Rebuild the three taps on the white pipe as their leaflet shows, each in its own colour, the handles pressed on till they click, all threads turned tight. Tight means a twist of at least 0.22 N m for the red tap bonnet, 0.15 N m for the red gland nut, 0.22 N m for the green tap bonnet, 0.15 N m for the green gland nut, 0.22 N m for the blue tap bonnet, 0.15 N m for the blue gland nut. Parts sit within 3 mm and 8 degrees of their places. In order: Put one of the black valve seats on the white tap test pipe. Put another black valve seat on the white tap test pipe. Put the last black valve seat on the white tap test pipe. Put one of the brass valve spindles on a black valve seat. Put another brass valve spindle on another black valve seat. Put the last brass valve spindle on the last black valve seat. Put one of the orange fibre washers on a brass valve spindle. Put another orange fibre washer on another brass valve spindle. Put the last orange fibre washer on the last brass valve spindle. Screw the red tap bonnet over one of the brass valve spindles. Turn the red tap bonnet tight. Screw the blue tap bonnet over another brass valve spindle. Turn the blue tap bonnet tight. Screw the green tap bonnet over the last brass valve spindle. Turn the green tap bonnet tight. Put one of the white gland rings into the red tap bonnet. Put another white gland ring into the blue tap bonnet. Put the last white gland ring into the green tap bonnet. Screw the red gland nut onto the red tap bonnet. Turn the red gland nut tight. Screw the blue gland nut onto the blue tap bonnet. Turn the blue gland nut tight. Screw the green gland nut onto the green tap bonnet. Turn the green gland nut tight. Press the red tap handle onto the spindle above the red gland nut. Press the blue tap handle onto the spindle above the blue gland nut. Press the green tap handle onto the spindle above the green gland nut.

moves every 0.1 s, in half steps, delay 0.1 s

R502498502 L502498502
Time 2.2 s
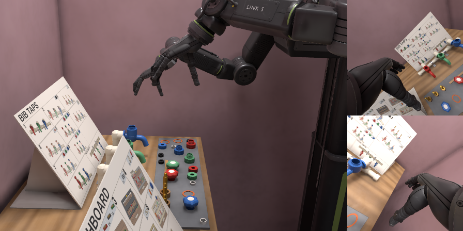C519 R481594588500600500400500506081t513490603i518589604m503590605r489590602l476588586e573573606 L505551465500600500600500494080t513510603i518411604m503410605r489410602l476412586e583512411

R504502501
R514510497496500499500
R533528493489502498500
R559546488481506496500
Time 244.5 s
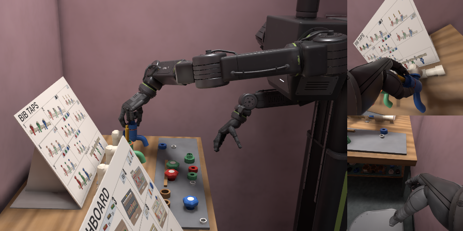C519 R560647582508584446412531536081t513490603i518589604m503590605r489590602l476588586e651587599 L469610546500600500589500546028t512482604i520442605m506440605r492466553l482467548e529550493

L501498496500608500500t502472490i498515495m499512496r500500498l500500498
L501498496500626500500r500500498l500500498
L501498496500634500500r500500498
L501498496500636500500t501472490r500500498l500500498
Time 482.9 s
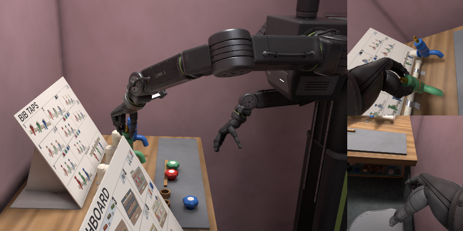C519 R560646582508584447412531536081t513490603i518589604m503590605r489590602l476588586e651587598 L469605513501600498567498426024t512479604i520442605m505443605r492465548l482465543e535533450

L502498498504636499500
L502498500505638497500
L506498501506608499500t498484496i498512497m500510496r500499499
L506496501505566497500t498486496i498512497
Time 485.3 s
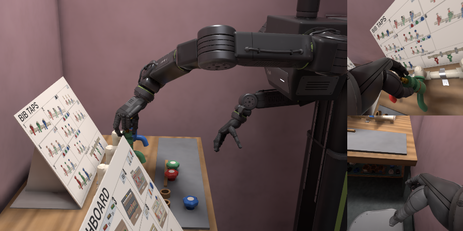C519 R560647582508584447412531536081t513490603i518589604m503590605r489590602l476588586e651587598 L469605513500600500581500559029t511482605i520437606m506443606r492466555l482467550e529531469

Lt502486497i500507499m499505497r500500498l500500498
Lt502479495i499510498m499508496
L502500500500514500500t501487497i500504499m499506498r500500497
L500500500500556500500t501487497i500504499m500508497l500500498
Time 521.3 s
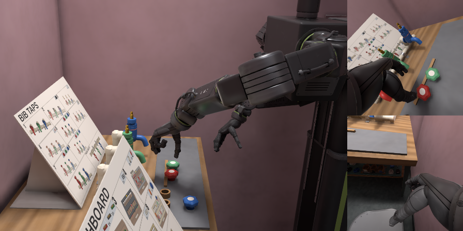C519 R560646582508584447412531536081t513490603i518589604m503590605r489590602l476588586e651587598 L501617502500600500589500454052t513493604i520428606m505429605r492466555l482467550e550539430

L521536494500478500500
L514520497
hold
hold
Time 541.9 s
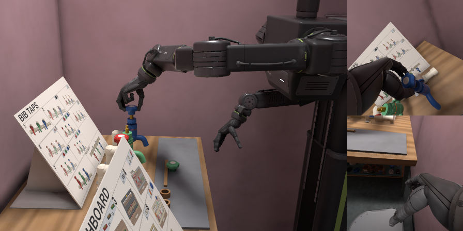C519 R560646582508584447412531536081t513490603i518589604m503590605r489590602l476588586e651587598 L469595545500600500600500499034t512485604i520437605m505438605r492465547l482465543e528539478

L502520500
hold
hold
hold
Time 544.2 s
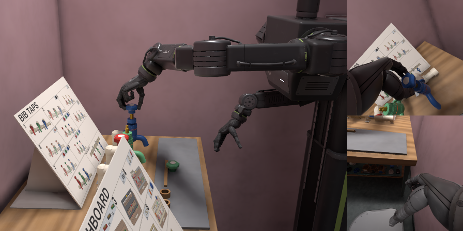C519 R560646582508584447412531536081t513490603i518589604m503590605r489590602l476588586e651587598 L469594545500600500600500499035t512485604i520437606m505438605r492465547l482465543e528539478

Lt500501500i500498500m500498500
Lt500501500i500498500m500498500
L502496500t500505500i500494500m500494500r500500501l500501501
L502484500t500507500i500492500m500492500r500502503
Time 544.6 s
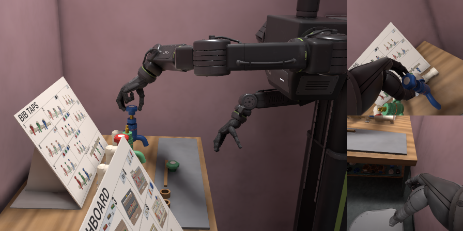C519 R560647582508584447412531536081t513490603i518589604m503590605r489590602l476588586e651586598 L469595545500600500600500499040t512488605i520435606m505436606r492465547l482465543e528538478

L502472500t500505500i500495500m500495500r500501505l500502504
L504466499t500501500i500499500r500501503
L504466497r500500502l501502503
L502474498r500499503l501500504
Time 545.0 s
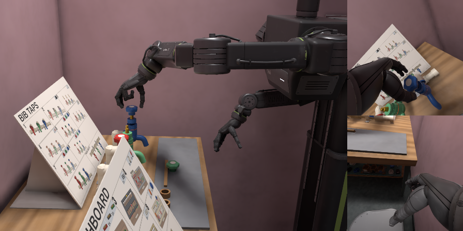C519 R560647582508584447412531536081t513490603i518589604m503590605r489590602l476588586e651586598 L469592545500600500600500499052t512493605i520428606m505429606r492466551l482467546e528537478

hold
L502494500r499500503
hold
hold
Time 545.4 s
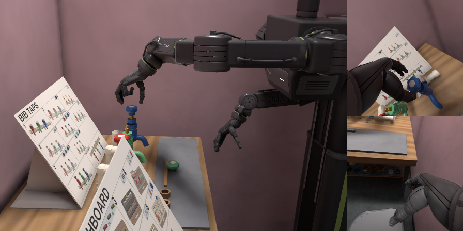C519 R560647582508584447412531536081t513490603i518589604m503590605r489590602l476588586e651586598 L469589545500600500600500499051t512492605i520429606m505429606r492466554l482467550e528536478

hold
L511490492500502500500t500501500i500499500m500499500r500500501
L521480482500506500500
L542478463500512500500
L563486447500518500500e516470415
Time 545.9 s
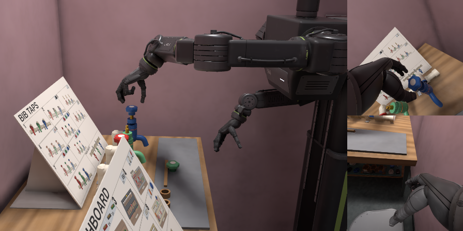C519 R560647582508584446412531536081t513490603i518589604m503590605r489590602l476588586e651586598 L471587544500600500600500497052t512493605i520428606m505429606r491466555l482467550e528535476

L578512433500522500500e522472404
L588540427500524498500e527488401
L586566430500524498500e529512409
L582584433500524498500e531536410
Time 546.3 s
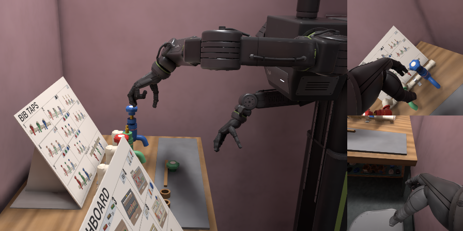C519 R560646582508584446412531536081t513490603i518589604m503590605r489590602l476588586e651587598 L481588535499600500599501487052t512493605i520428606m505428606r491466556l482467550e531531462

L577594438500526498500e535556420
L572600443500526498500e537562427
L567600448500526498500e538560435
L562600451500524498500e538554444
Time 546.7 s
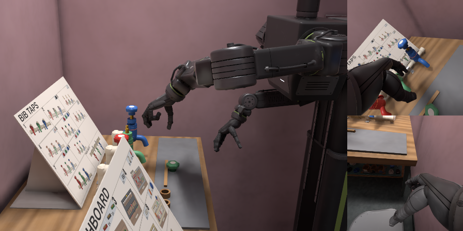C519 R560646582508584447412531536081t513490603i518589604m503590605r489590602l476588586e651587598 L495605524499600500596501472052t512493605i520428606m505428606r491466556l482467550e536539448

L553590459500522498500e534546455
L544578467502518498500e530542466
L532560475500514500500e522528475
L523542483500510500500e514520487
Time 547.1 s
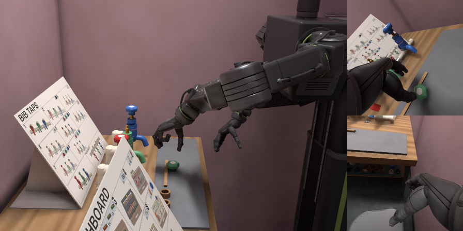C519 R560646582508584447412531536081t513490603i518589604m503590605r489590602l476588586e651587598 L503619517500600500592500460052t512493605i520428606m505428606r491466556l482467550e542547440

L515524491e509512492
hold
hold
hold
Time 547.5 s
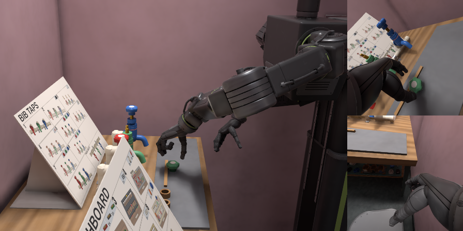C519 R560646582508584447412531536081t513490603i518589604m503590605r489590602l476588586e651587598 L505623516500600500590500457052t512493605i520428606m505428606r491466556l482467550e544550438

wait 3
L500498502
hold
hold
L502510502
L502524502
L502536502500498500500
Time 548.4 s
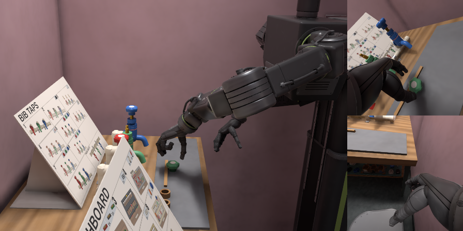C519 R560646582508584447412531536081t513490603i518589604m503590605r489590602l476588586e651587598 L505624516500600500590500457052t512493605i520428606m505428606r491466556l482467550e544550438

L502542500
L502538500
L502530500
L502518502
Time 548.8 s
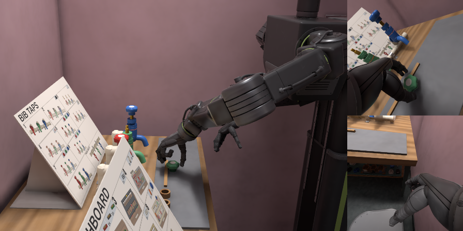C519 R560646582508584447412531536081t513490603i518589604m503590605r489590602l476588586e651587598 L505631516500600500591500458052t512493605i520428606m505428606r491466556l482467550e544554440

hold
hold
Lt501498500m500503500
L502498500t501495500i499503500m500505500
Lm500505500
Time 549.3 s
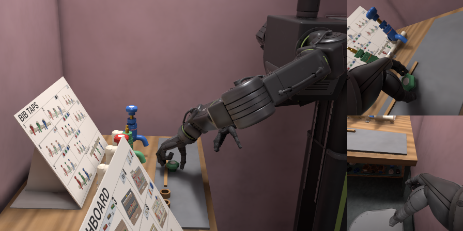C519 R560646582508584447412531536081t513490603i518589604m503590605r489590602l476588586e651587598 L505632516500600500591500458052t512493605i520428606m505429606r491466556l482467550e544556440

Lt500495500m500505500
Lt500496500i500504500m501506500
Lt500496500m501506500
Lt499500500i500505500m500503500
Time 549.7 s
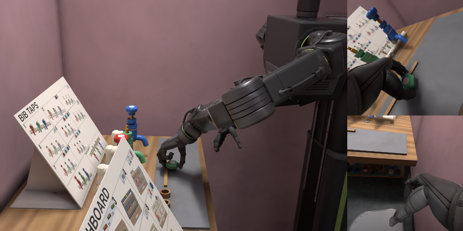C519 R560646582508584447412531536081t513490603i518589604m503590605r489590602l476588586e651587598 L505632516500600500591500458042t513488605i520432606m505435606r491466556l482467550e544556440

Lt500501500i500506500m500500499
Li500506499
hold
Lt501485498i500507499m500508499r500500499l500500499
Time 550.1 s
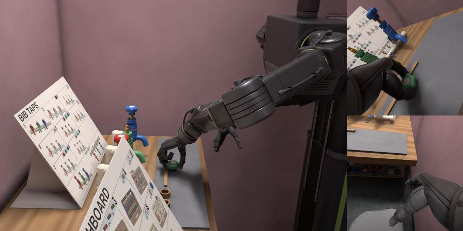C519 R560646582508584447412531536081t513490603i518589604m503590605r489590602l476588586e651587598 L505632516500600500591500458040t513489605i520437606m505436605r491466556l482467550e544556440

Lt502470492i499512497m499514496r500500497l500500498
L502496500t504461486i498518495m499518493
L502484500t503466489i498517495m499515494l501500498
L502472500t502473493i498515496m500514496r500500498l501499498
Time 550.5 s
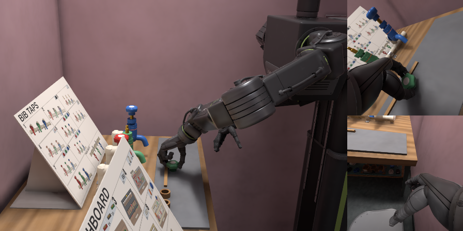C519 R560646582508584447412531536081t513490603i518589604m503590605r489590602l476588586e651587598 L505632516500600500591500458035t513486604i520438605m505439605r491466553l482467549e544556440

L502464502r500500498e495472495
L502464502r500500498l500500498
L502474500r500500498l500500498
hold
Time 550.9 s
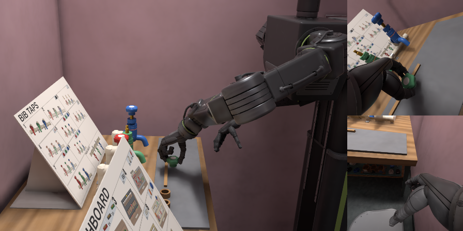C519 R560646582508584447412531536081t513490603i518589604m503590605r489590602l476588586e651587598 L505627516500600500591500458035t513486604i520438605m505439605r491466551l482466546e544553439

L502494500r500499498l500500498
hold
hold
L496484501500498500500r500499498l500499499
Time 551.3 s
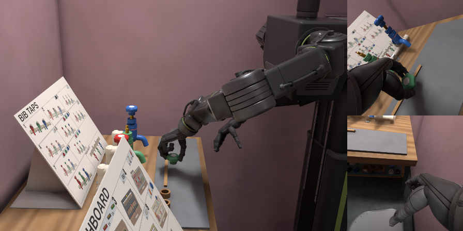C519 R560646582508584447412531536081t513490603i518589604m503590605r489590602l476588586e651587598 L505626516500600500591500458035t513486605i520438605m505439605r492465549l482466544e544551439

L488466500500494500500
L474436501500486500500
L460412502500480500500
L445394503500474500500e482438512
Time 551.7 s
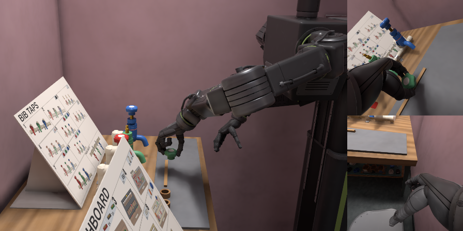C519 R560646582508584447412531536081t513490603i518589604m503590605r489590602l476588586e651587598 L503622516500600500592500461035t513486605i520438605m505439605r492464547l482465543e543549439

L435388503500472500500e481434516
L425388501500470500500e477434527
L416390500500470500500
L409400496500470500500
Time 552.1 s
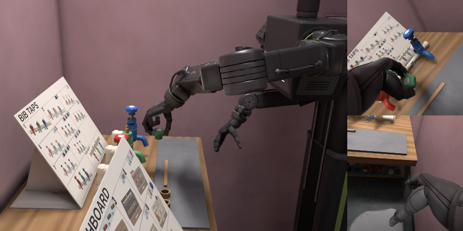C519 R560646582508584447412531536081t513490603i518589604m503590605r489590602l476588586e651587598 L491602516500600500597500477035t513486605i520438605m505439605r492464547l482465543e540539441

L407410492500472500500
L410434489500474500500
L418456488500478502500t502471491i498515496m500514494r500499499
L438484488498484502500t502467490i498517496m500516494
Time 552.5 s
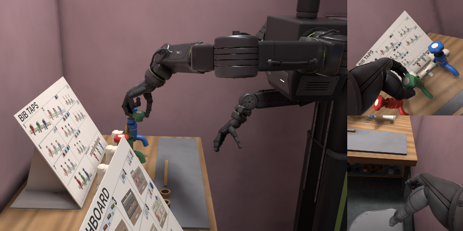C519 R560646582508584447412531536081t513490603i518589604m503590605r489590602l476588586e651587598 L476589515501600500600499493035t513486605i520438605m505439605r492464547l482465543e537532447

L459502490498488502500t503464487i498519495m500518493
L480510492t503462486i498520494
Lt503466488i498518495m499517493l500499499e497496507
Lt502473492i498514496m499513495
